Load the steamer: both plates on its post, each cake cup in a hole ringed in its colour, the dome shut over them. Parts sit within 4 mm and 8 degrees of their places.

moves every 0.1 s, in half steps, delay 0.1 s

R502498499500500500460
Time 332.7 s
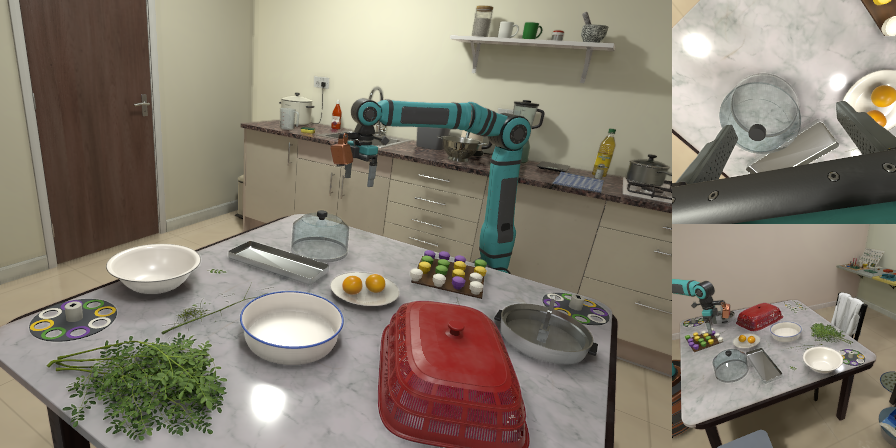C520 R529597618500600500560500420110

R515500494500500500460
R537506485500500500460
R569512472501498502478
R598518458
R618522448501496502500
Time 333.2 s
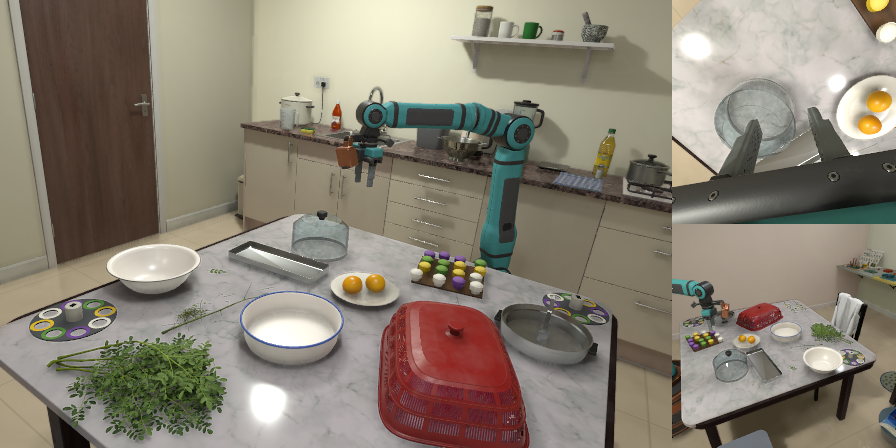C520 R535598616500600500560500420052

R628524446500496500500
R632526444498494501500
R632526444498494499500
R634528444498494499500
R632528444499494498500
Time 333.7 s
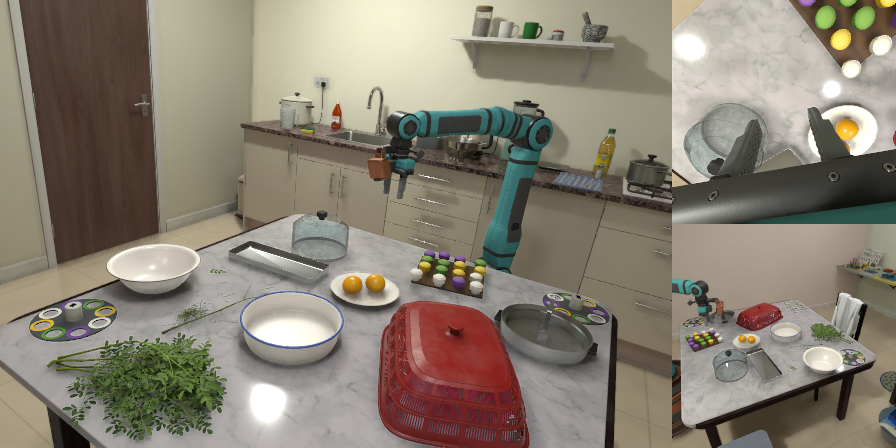C520 R560604605500600500563500422052

R632526444500492500500
R632526444500492500500
R634526444498492501500
R634528444498492499500
R634526444498492499500
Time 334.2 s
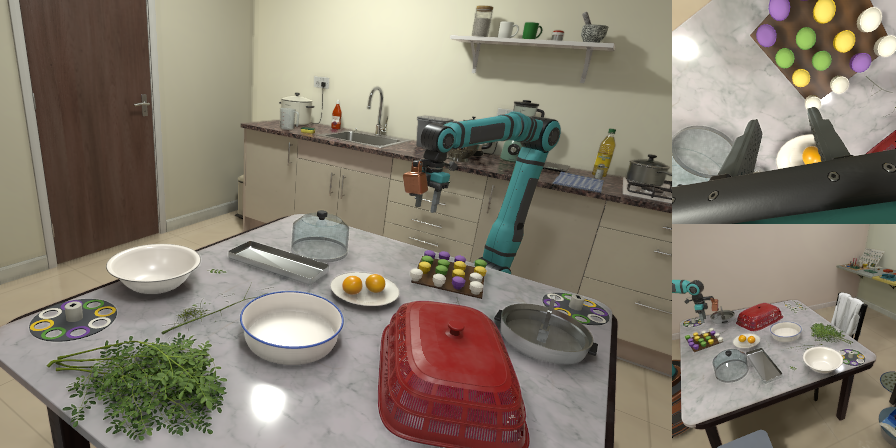C520 R584609595499600501566501425052

R632526444499490498500
R632526444499490498500
R632528444499490498500
R634528446498492499500
R634526446498492499500
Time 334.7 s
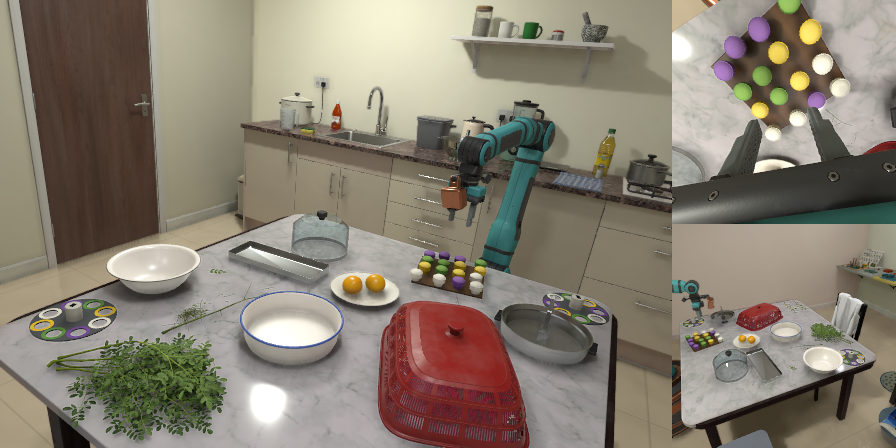C520 R613616583499600501571501430052

R634526446498492499500
R634528444499490498500
R634528444499492498500
R634530444499492498500
R632530444498492499500
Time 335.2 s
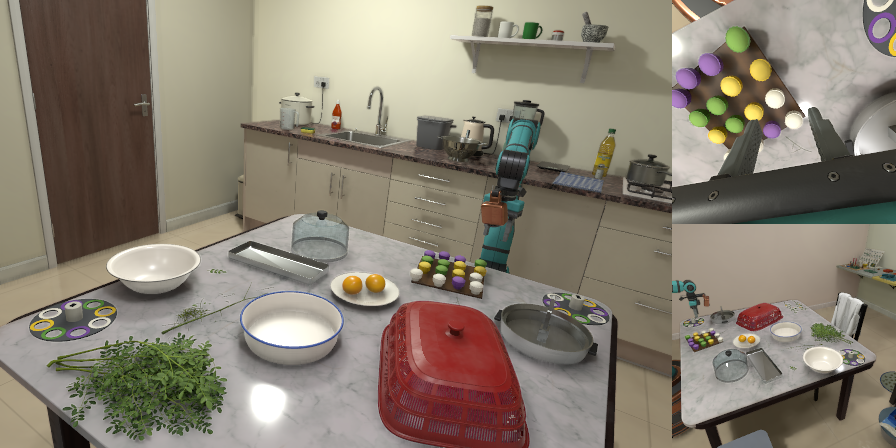C520 R640622572499600501575501434052

R632532444498492499500
R632532444499492498500
R634536444499492498500
R632538446
R632542446499494498500
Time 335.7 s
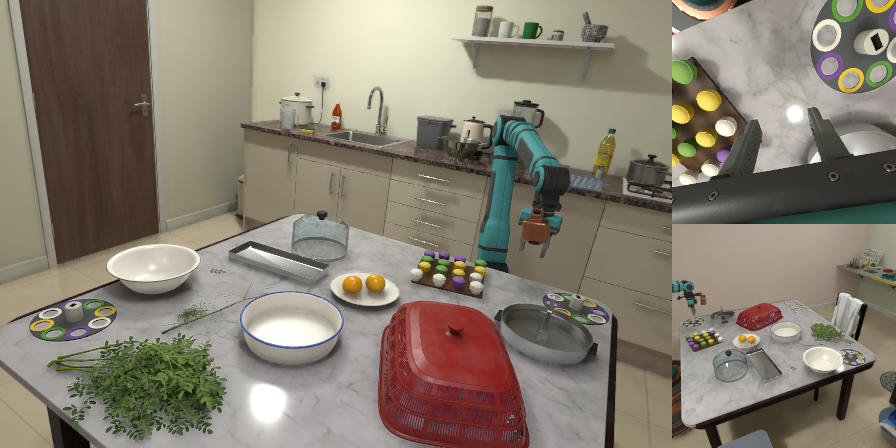C520 R666629561499600500579501439052

R631546447499494498500
R629550447
R623558449499496498500
R614566454
R589568463
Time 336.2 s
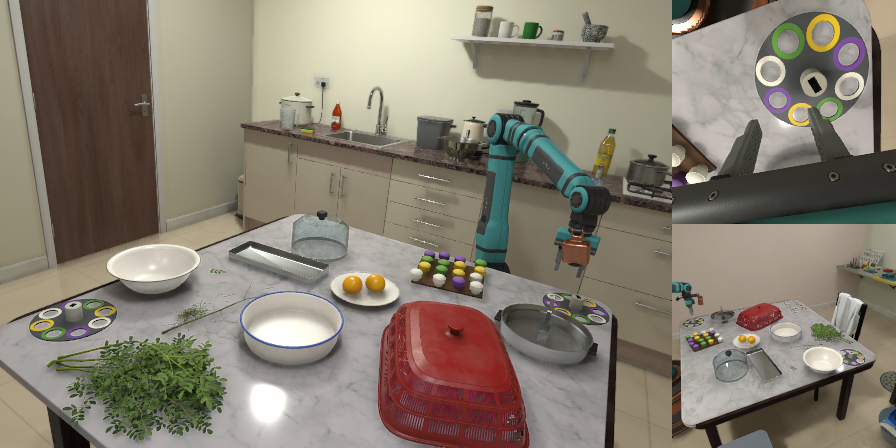C520 R691639551499600500581501442052

R558564476
R530546488
hold
hold
hold
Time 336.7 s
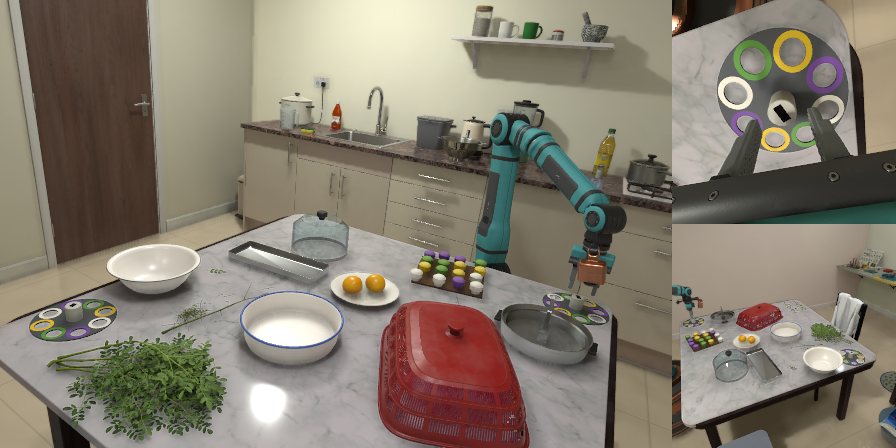C520 R701649547499600500581501442052

R501500502
hold
R501502502
R499514502499500498500
R497530503
R497542503
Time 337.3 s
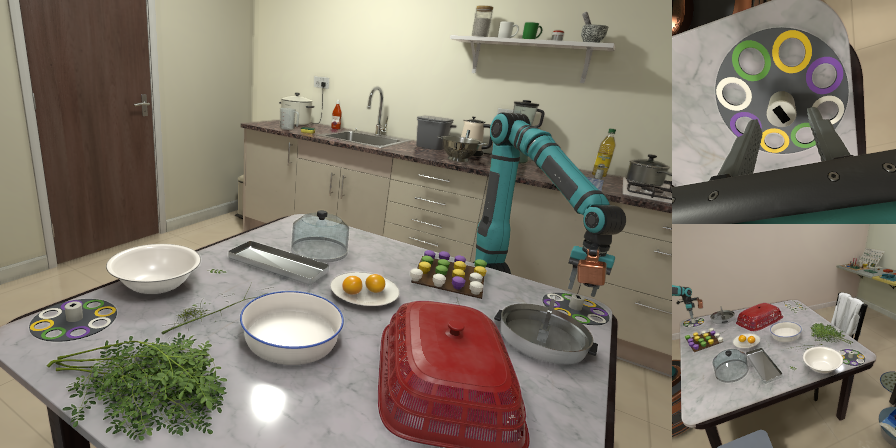C520 R701650547500600500581500442052

R497546503
R499538502
R501526502
R501514504
R501508504
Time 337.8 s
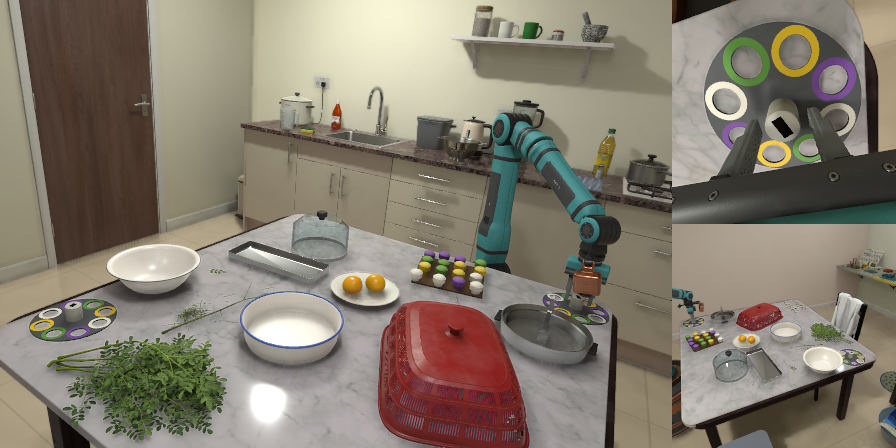C520 R700658547500600500581500442052

hold
hold
R501498502498500501476
hold
hold
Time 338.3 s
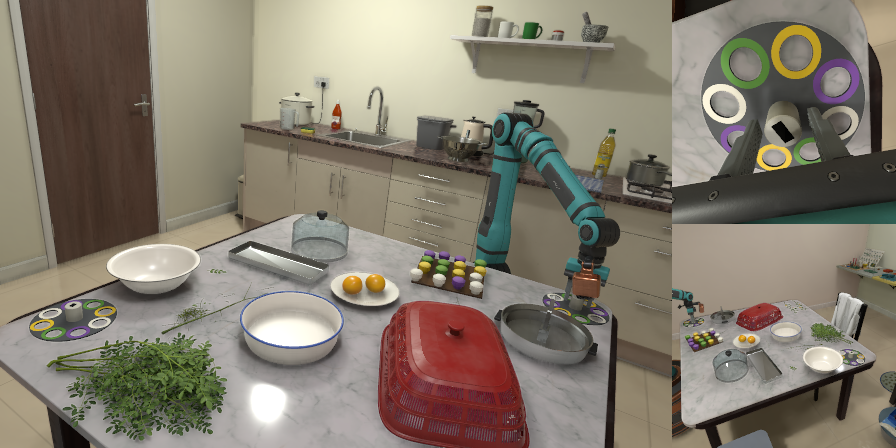C520 R700660547500600500581500442051

hold
hold
R498482501
R498460501
R492430494
R484404486
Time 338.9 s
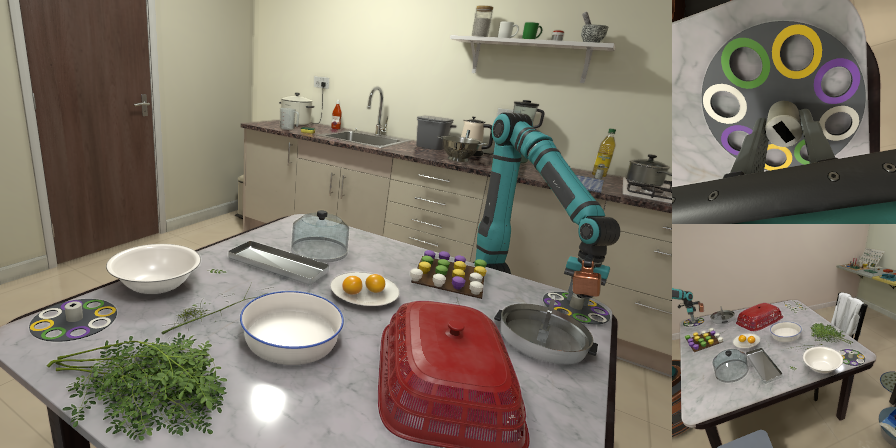C520 R700659547500600500581500442035

R469388469500502500500
R455384457500506500500
R441390446500510500500
R430400436500514500500
R424410430501516502500
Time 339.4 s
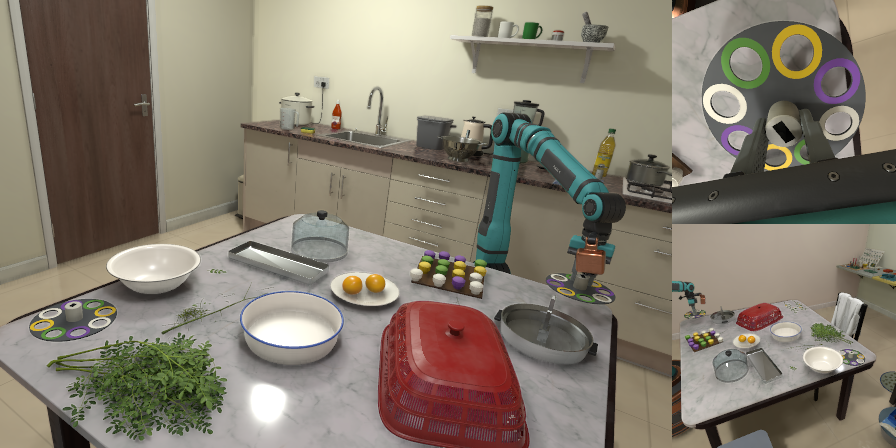C520 R694637540501600499580499440035

R418418423501518502500
R415426420501522502500
R412432417500524500500
R410438415500524500500
R407444414498524501500
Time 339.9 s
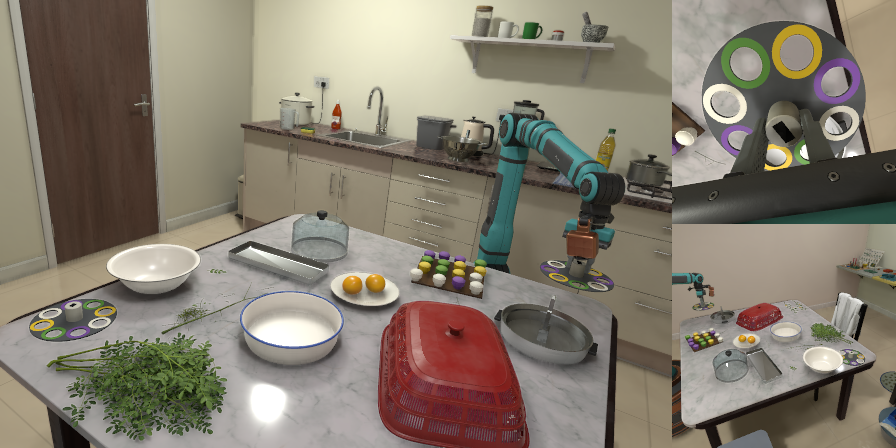C520 R678621524501600500571500429035

R405456414499522502500
R405468412499520502500
R413490420501516502500
R429514433500512500500
R450536454
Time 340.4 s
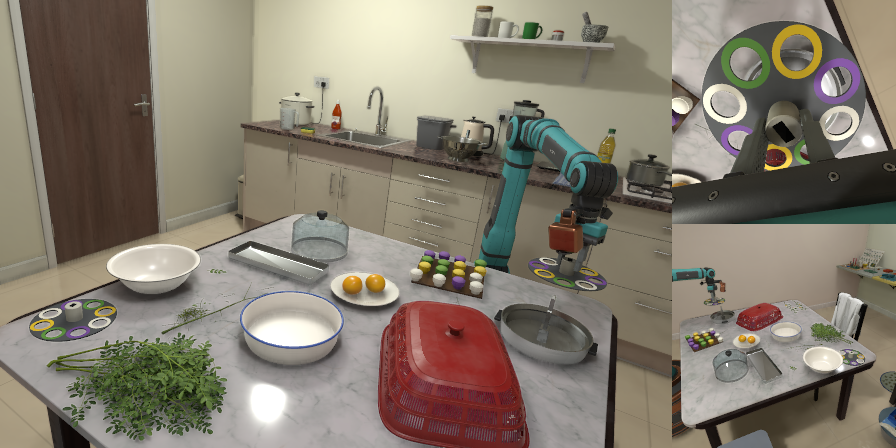C520 R659613506500600500560500420035

R472546475
R487538489
R495524497
hold
hold
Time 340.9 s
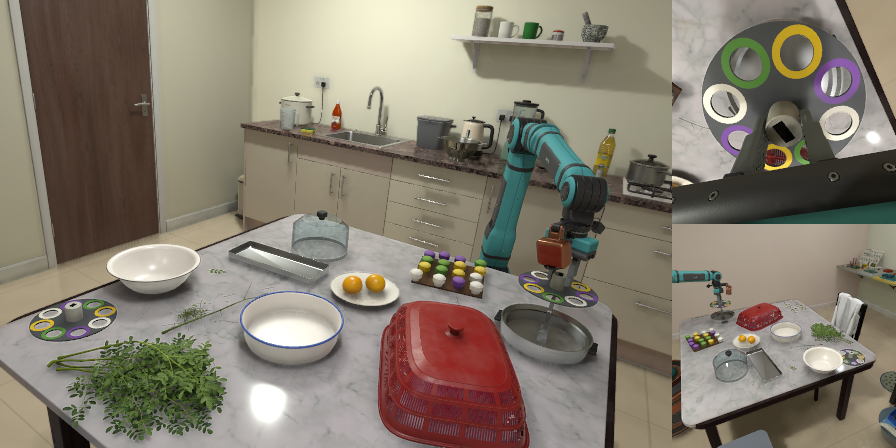C520 R652621500500600500557500418035

hold
hold
hold
R501496504
R502494506
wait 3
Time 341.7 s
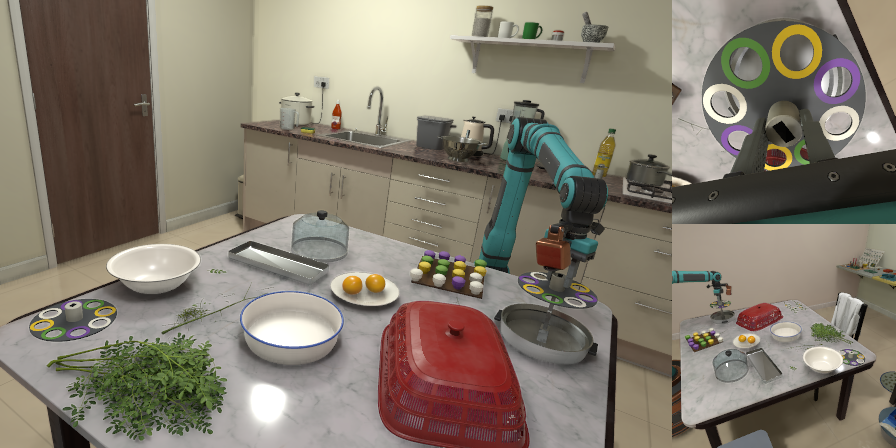C520 R652621500500600500557500418035

hold
R501506502
R501516502
R501528502
R500536500
R501546502
R501556502
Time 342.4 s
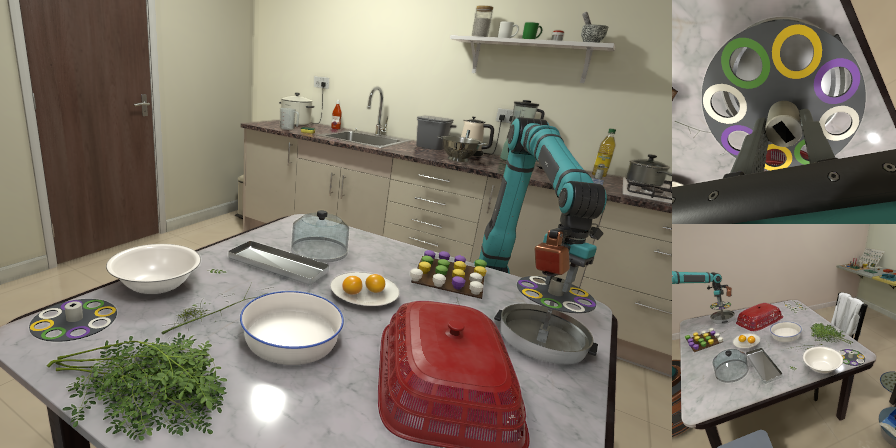C520 R652625500500600500557500418035

R501562502
R501566504
R501568502
R501566504
R501558502
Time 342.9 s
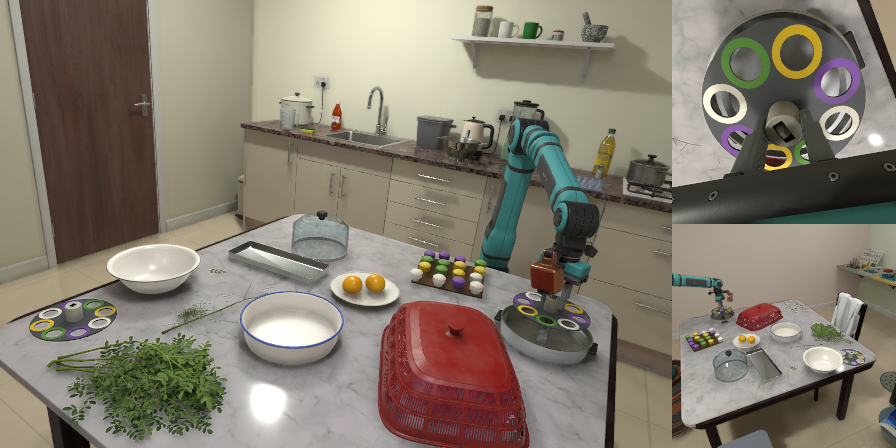C520 R652638500500600500557500418035

R501548502
R501534502
R501524502
R501514504
R501506502
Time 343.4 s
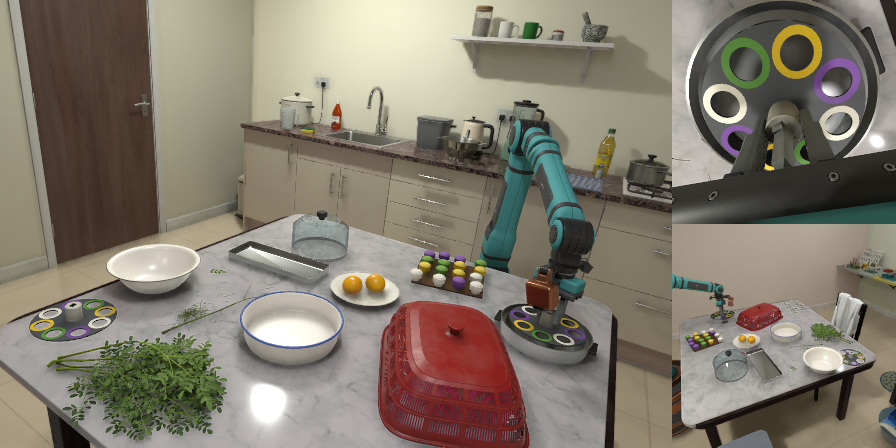C520 R652649500500600500557500418035

hold
R501498502500500500517
hold
hold
hold
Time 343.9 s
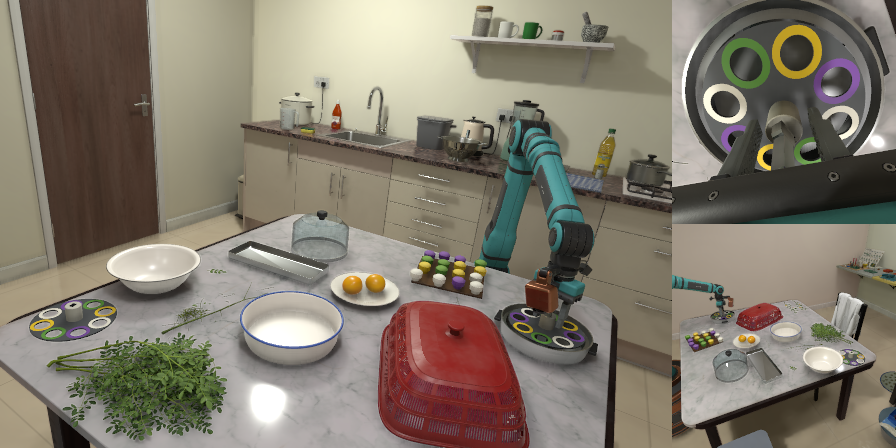C520 R653650500500600500557500418052

R501494502
R501478502
R499456502
R499422504
R498392507
R496370514
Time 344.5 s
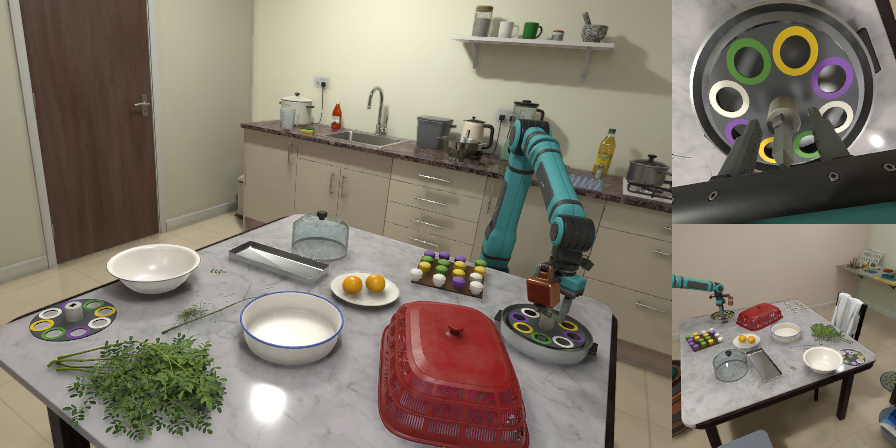C520 R652644500500600500557500418052

R489364522500500500496
R478374541
R467394559500502500500
R453432584
R441468602
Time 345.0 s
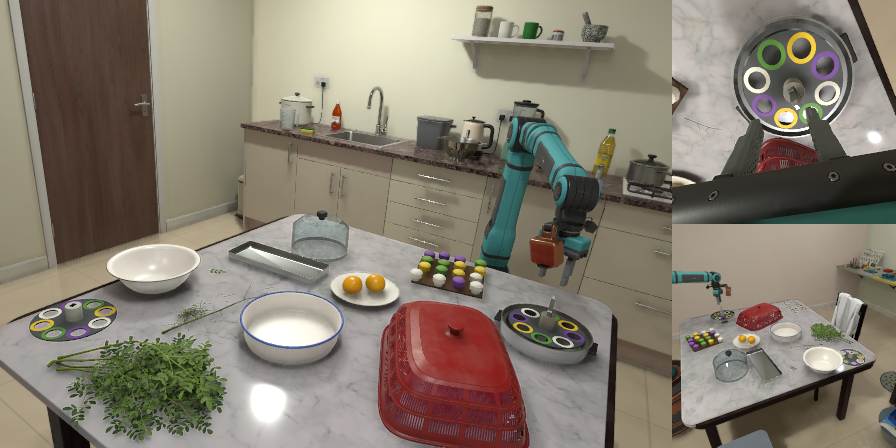C520 R649620505500600500557500418048

R434504614501504502500
R432524621
R431536623501504502500
R431540623500504500500
R429542624500504500500
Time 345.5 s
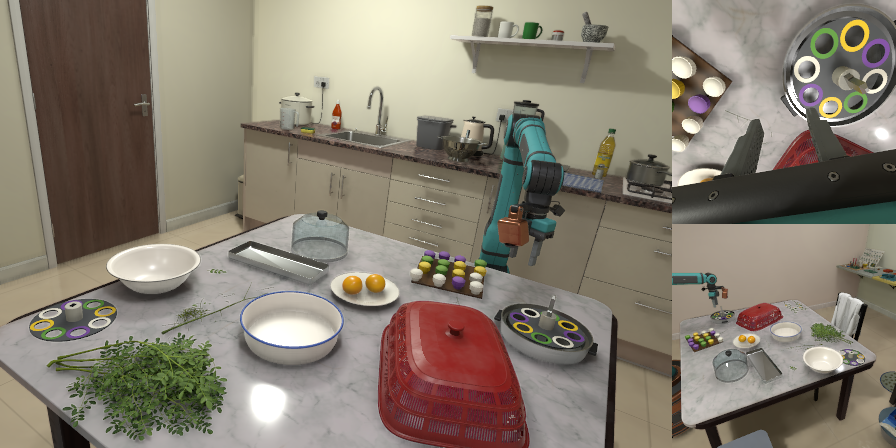C520 R637619526500600500555500417048

R429542624500504500500
R429544624501504502500
R431544623501504502500
R432548621501504502500
R431550619501504502500
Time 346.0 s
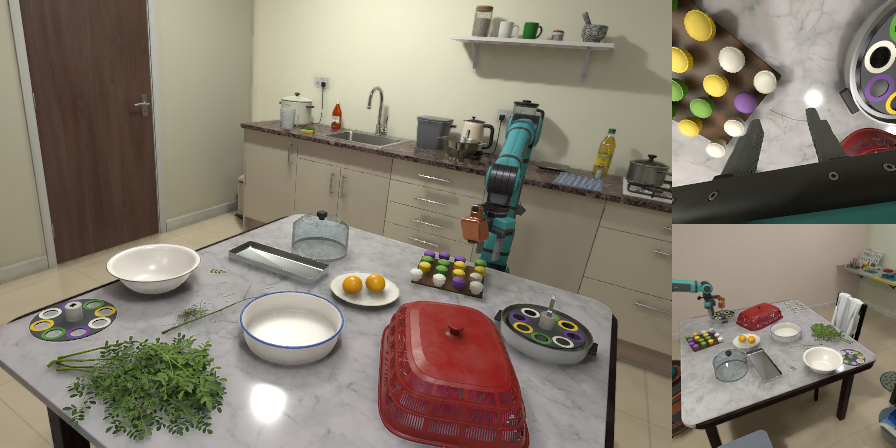C520 R622628551501600499553499415048

R431556619
R432560614
R439568608502502501500
R445574594
R461572569
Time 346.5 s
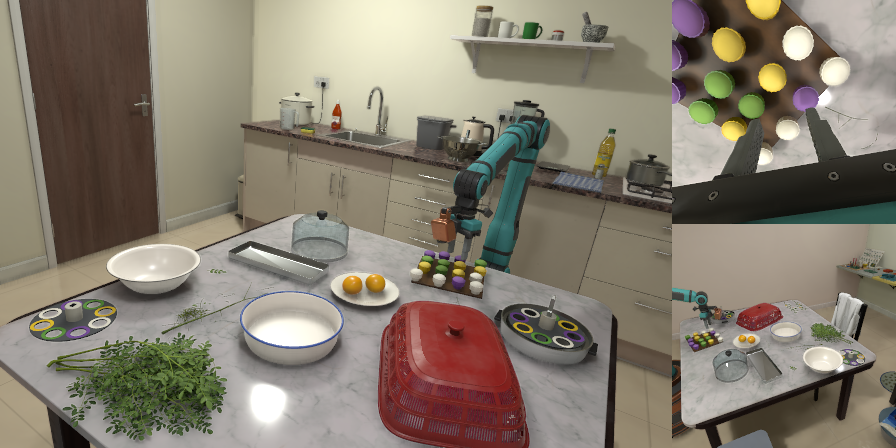C520 R609638572501600499551499414048

R474560542
R489540522
R496520509501500502500
hold
hold
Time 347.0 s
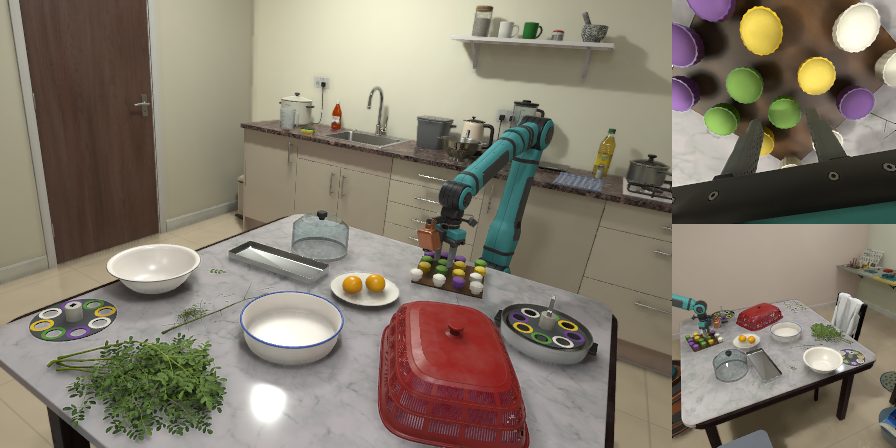C520 R603651583500600500550500414048

hold
hold
hold
R502498499
R501498498
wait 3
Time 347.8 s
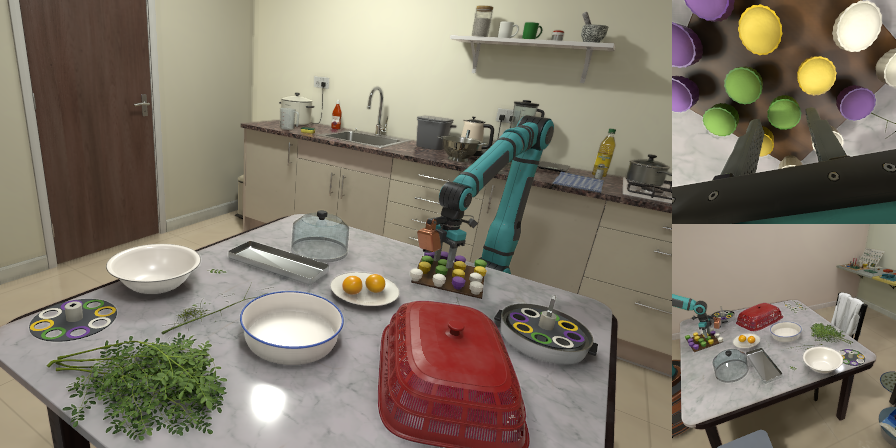C520 R603652583500600500550500414048

hold
R501508502
R501520502
R500530500
R502532499
R502526499
R502518501
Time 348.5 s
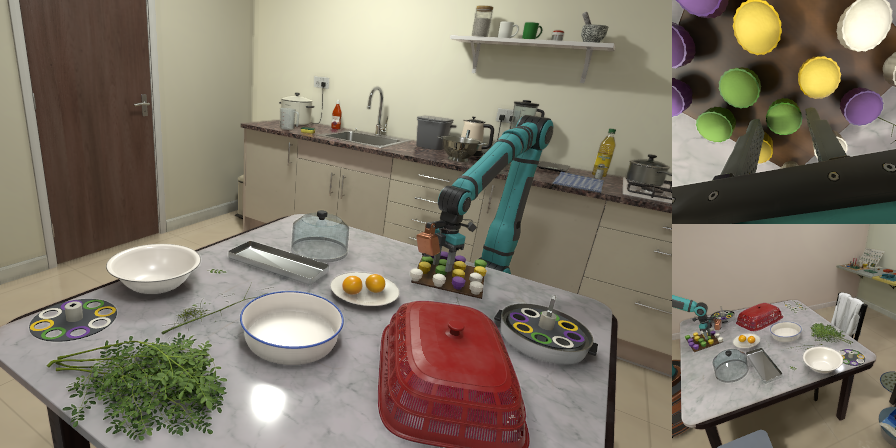C520 R603656582500600500550500414048

hold
R501504502
hold
R501500502500500500489
hold
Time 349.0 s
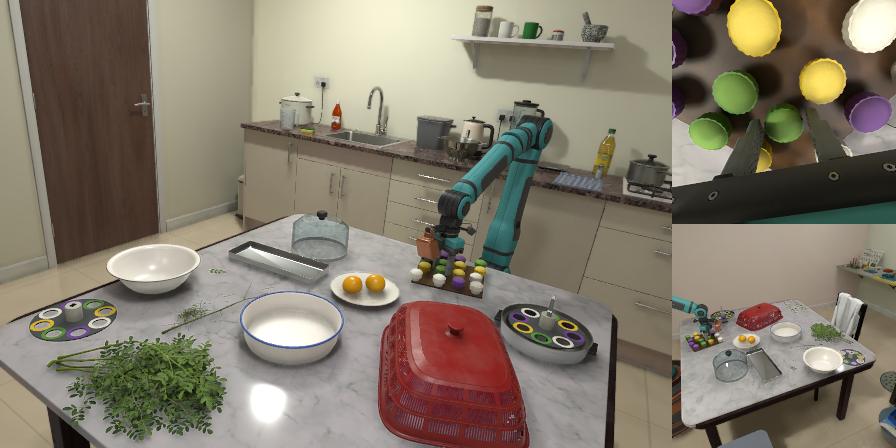C520 R603658583500600500550500414048

hold
hold
R502494499
R502478501
R502454499
R504424493
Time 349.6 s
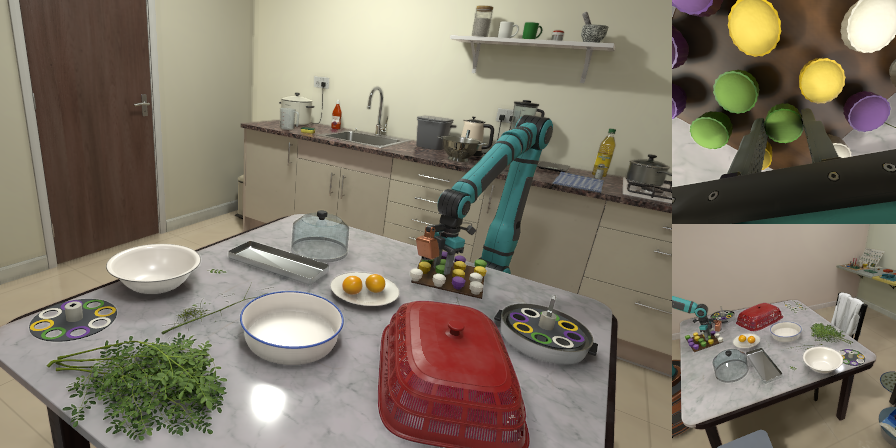C520 R603657583500600500550500414039

R507402479
R515396450
R523404419
R530424392
R535442374
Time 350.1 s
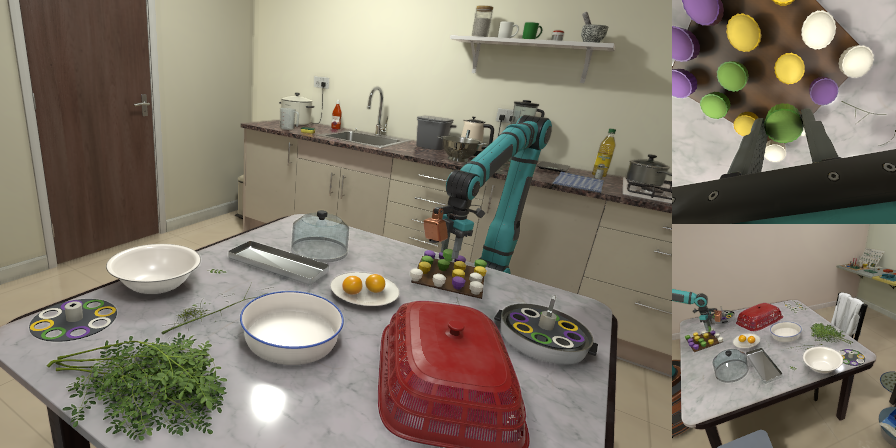C520 R605639574500600500550500414039

R539460365
R542472360
R545480357
R547488356
R547494356
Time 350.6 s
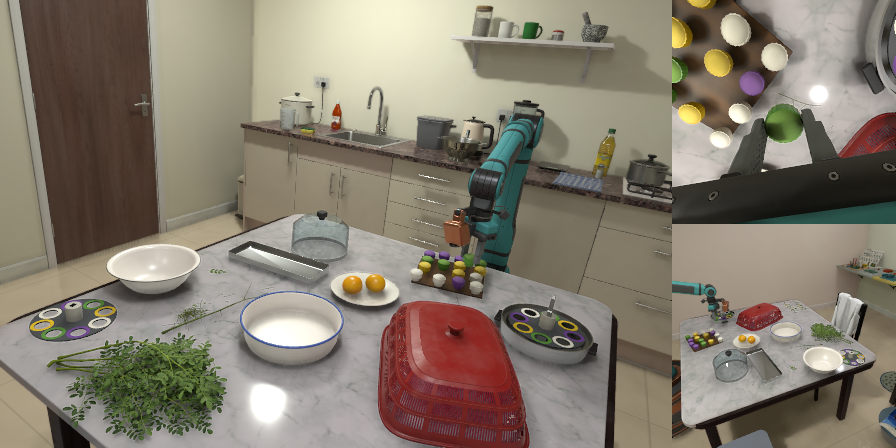C520 R612632549500600501550501414039

R547498356
R549500357
R552502359
R554506360
R557510362
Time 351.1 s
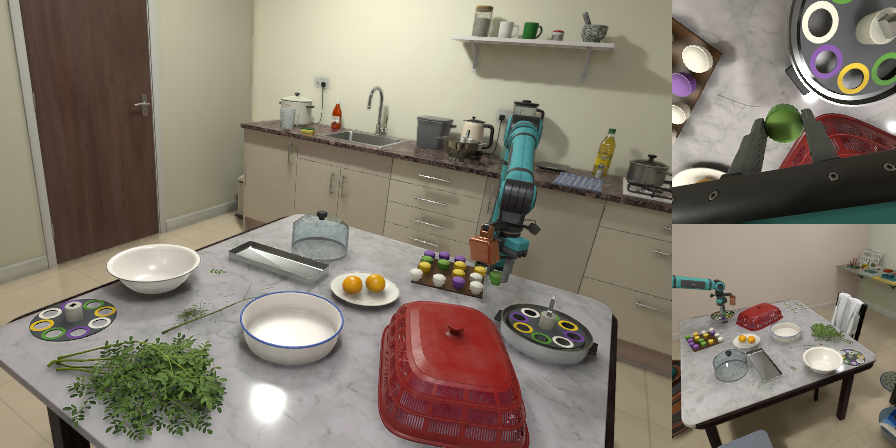C520 R623631518500600501550501414039

R562514364
R567520369
R572528386
R574536409
R560542442
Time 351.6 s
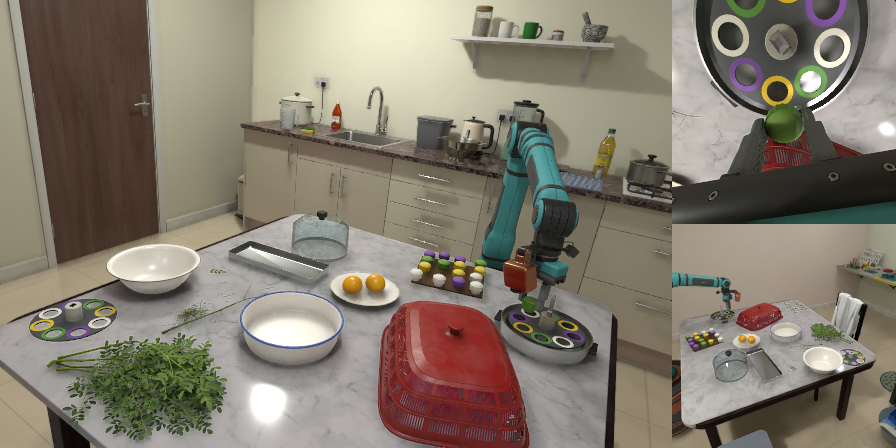C520 R636635491499600501550501414039

R544544471
R525530491
R510516499
hold
hold
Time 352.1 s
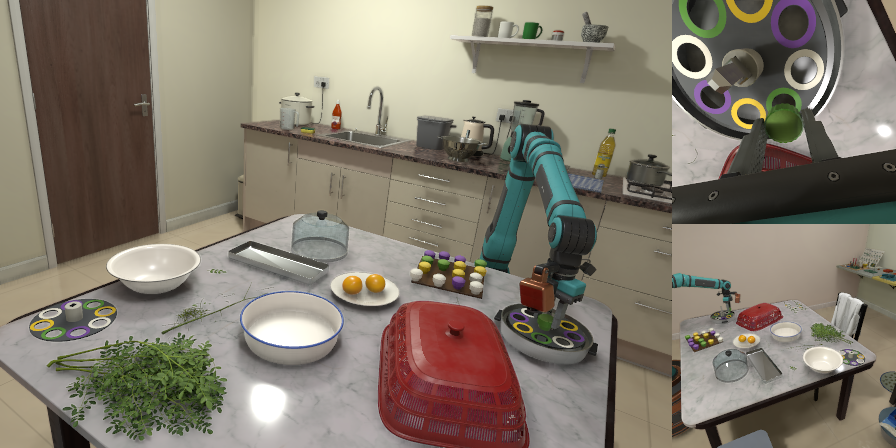C520 R643642486500600500550501414039

hold
hold
hold
hold
R499496504
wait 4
R501512502
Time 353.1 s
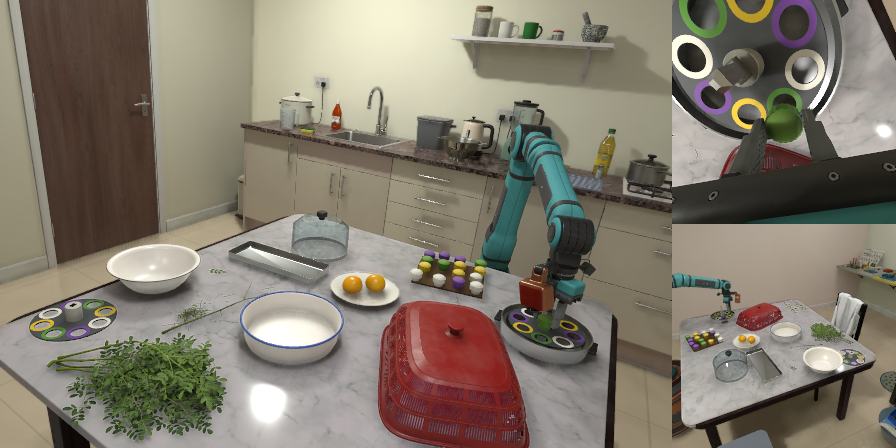C520 R643642486500600500550500414039

R501526502
R501540502
R501542502
R501536504
R501528504
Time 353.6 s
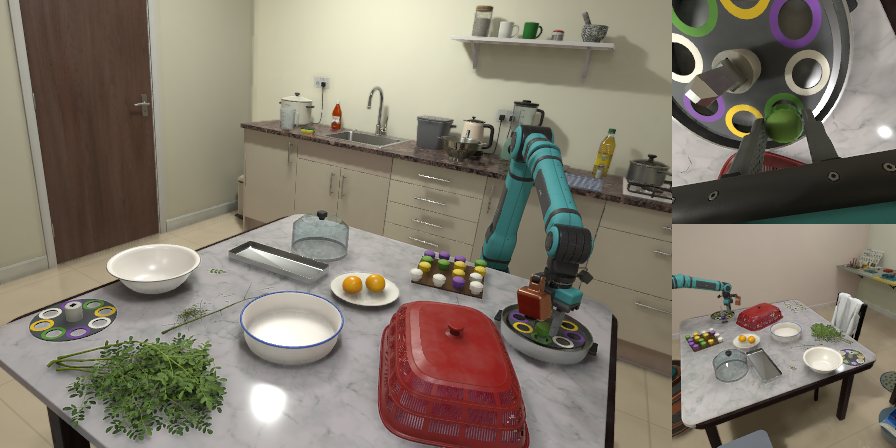C520 R643649486500600500550500414039

R501516502
R501510502
hold
hold
hold
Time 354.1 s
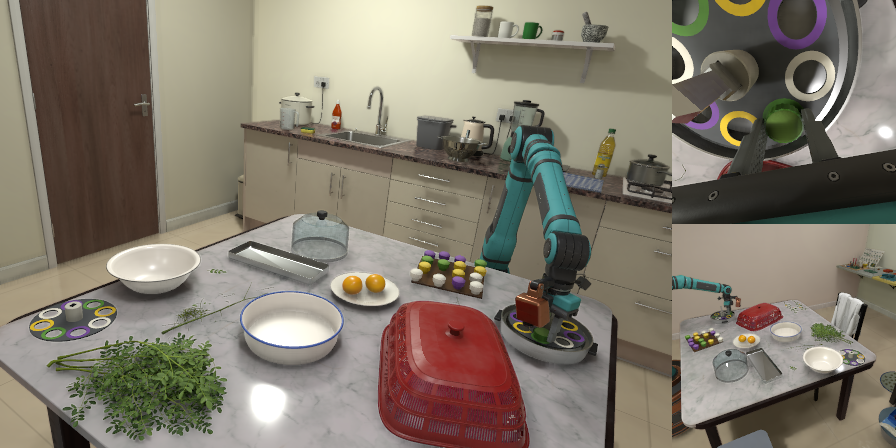C520 R643652486500600500550500414039

R501498502498500501509
hold
hold
hold
R501494502
R501474504
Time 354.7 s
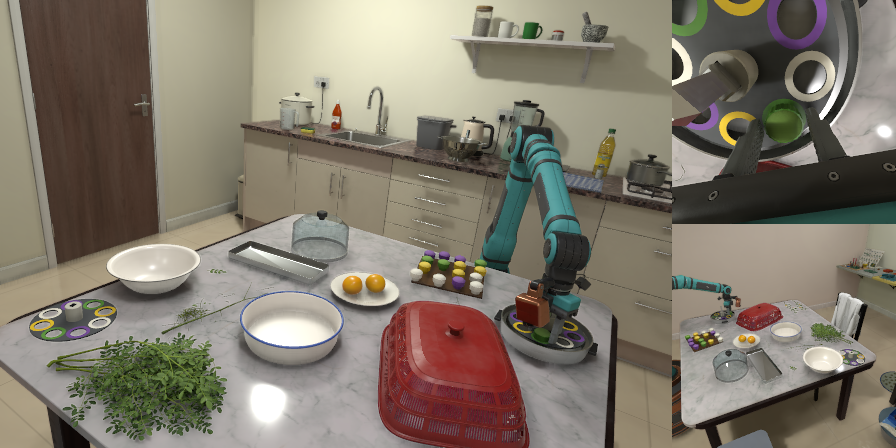C520 R643652486500600500550500414048

R499452504
R488432508
R472424518
R452430545
R439442577
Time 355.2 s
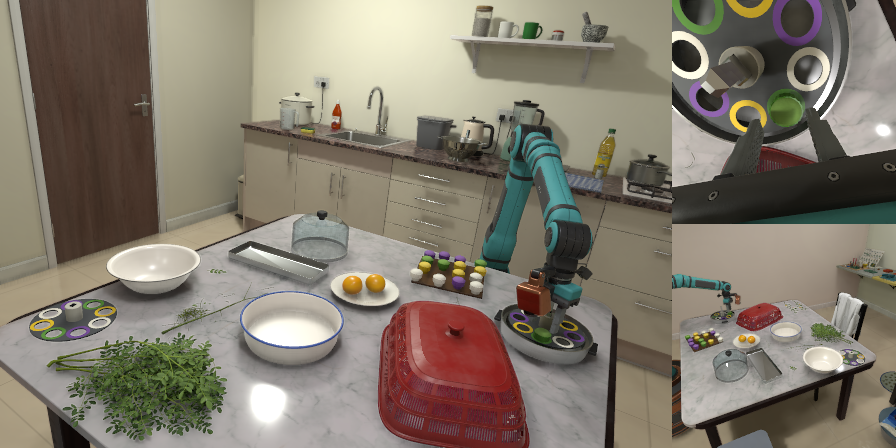C520 R642644486500600499550500414048

R437458609
R441472631
R450484641
R455494645502502499500
R462500648
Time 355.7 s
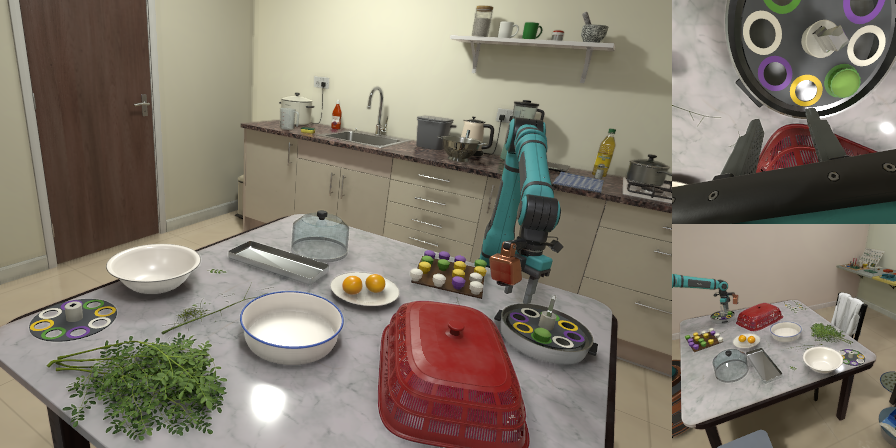C520 R630636507500600499550499414048

R465504649
R470506652
R472510651
R476514652501502502500
R476516650
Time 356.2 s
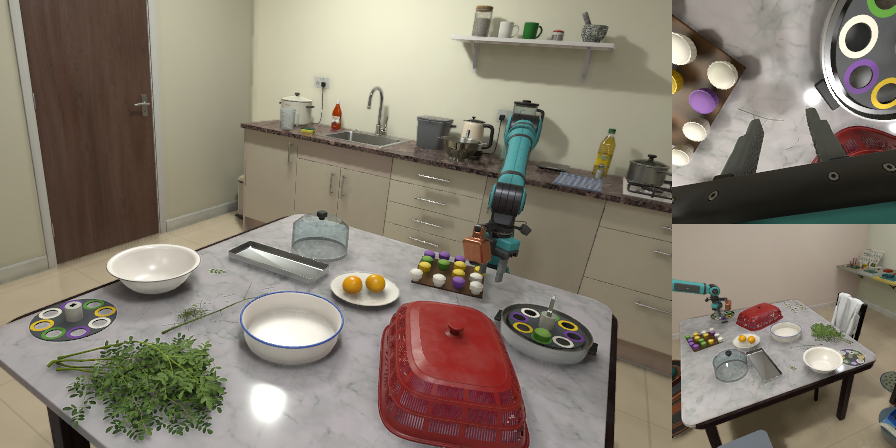C520 R622637536501600500550499413048

R477522650
R479526647
R483538640
R486548627
R490554592
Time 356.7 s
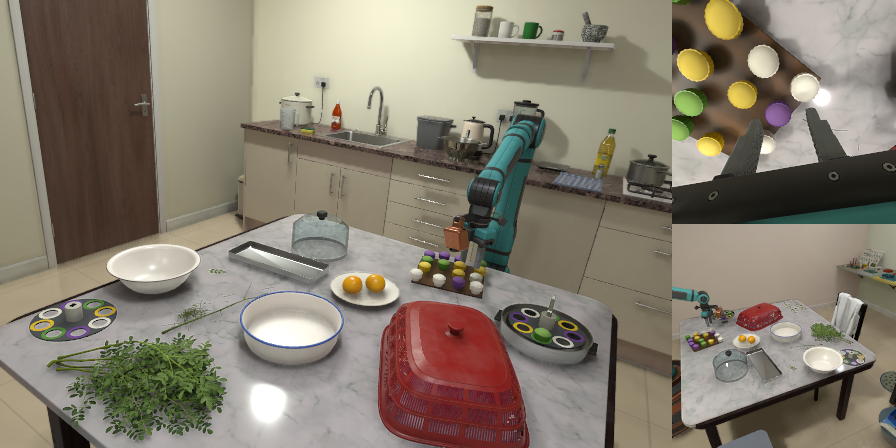C520 R617642566500600499549499413048

R493552558
R497536526
R499520511
hold
hold
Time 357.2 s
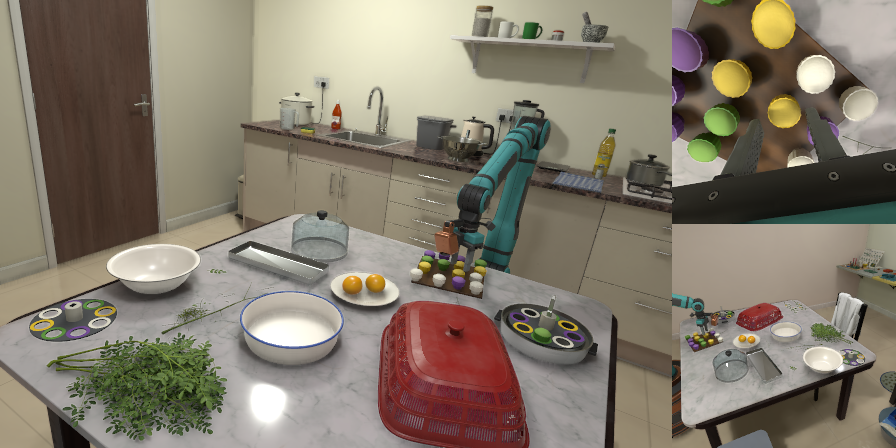C520 R616651578500600500549500413048

hold
hold
hold
R502498499
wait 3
R502508499
R502520499
R502530499
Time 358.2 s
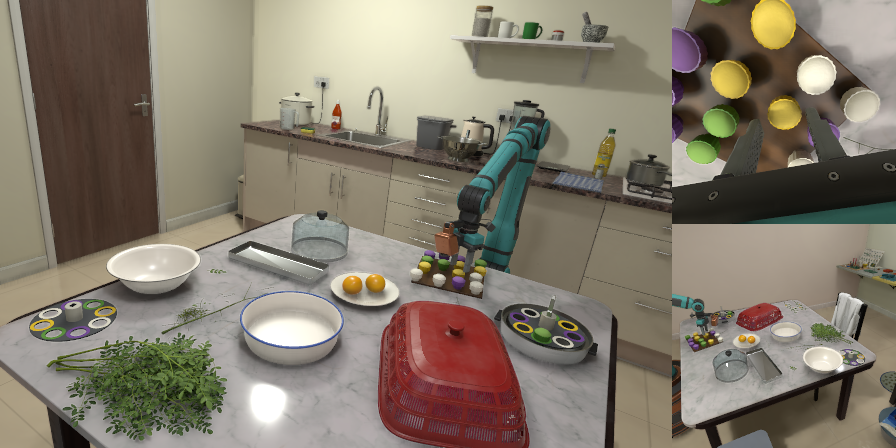C520 R616652578500600500549500413048

R502530499
R500526500
R501518502
R501510502
hold
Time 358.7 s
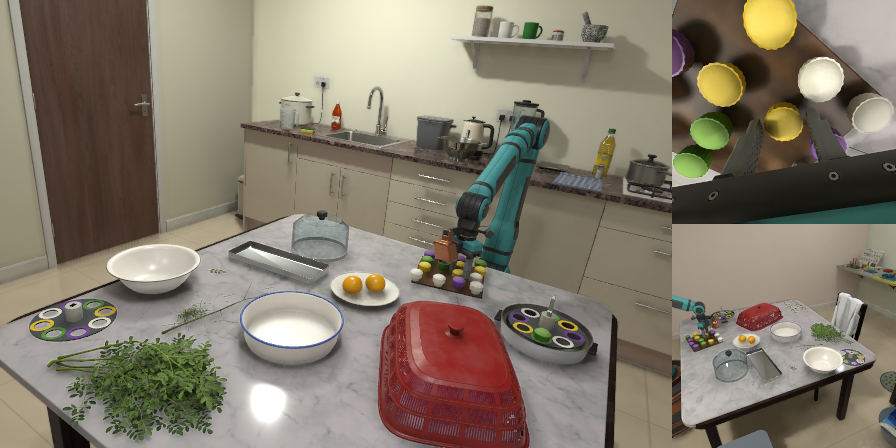C520 R616658578500600500549500413048

hold
R502500499500500500489
hold
hold
hold
R501496502
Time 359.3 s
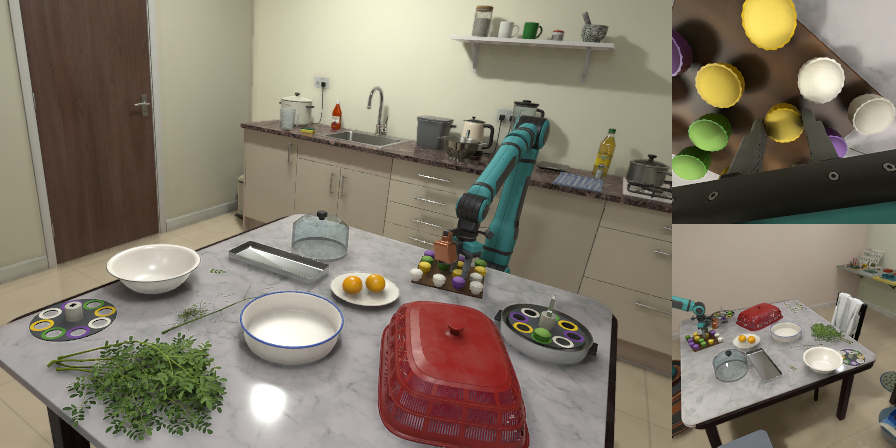C520 R616658578500600500549500413039

R501480502
R502458501
R505426496
R514406490500498500500
R533400468500492500500
R553406446500484500500
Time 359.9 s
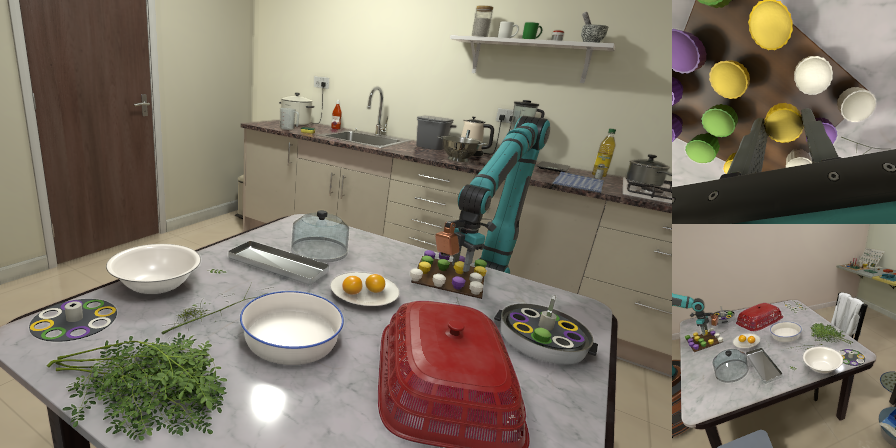C520 R616649577500600500549500413039

R572424424500472500500
R583444410500462500500
R586464407499456498500
R582476408499452498500
R578486414499452498500
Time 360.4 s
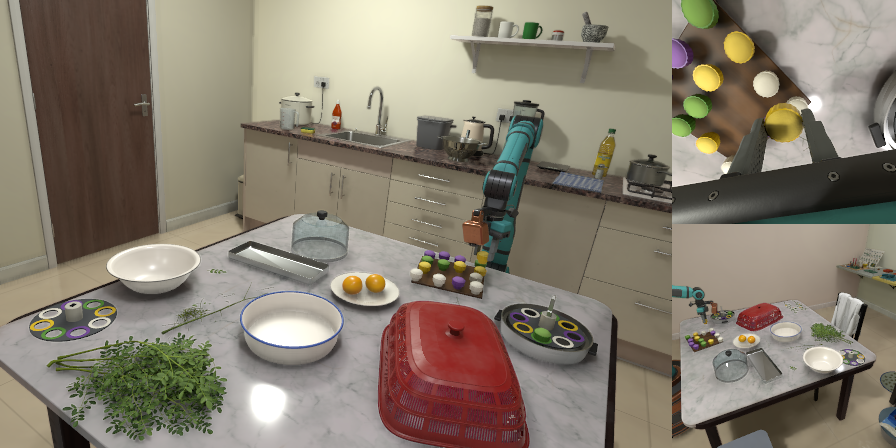C520 R628635565499600500562501422039

R572490417499450498500
R571494420499450498500
R568496423499450498500
R566498423498450499500
R566498423498452499500
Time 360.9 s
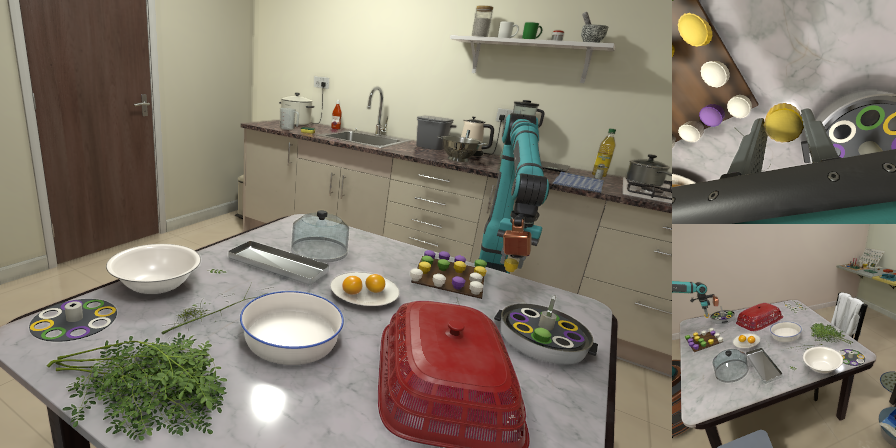C520 R644632546500600501587500450039

R565498420498452499500
R564500418500450500500
R565502413500450500500
R566506411500450500500
R568510400499452498500
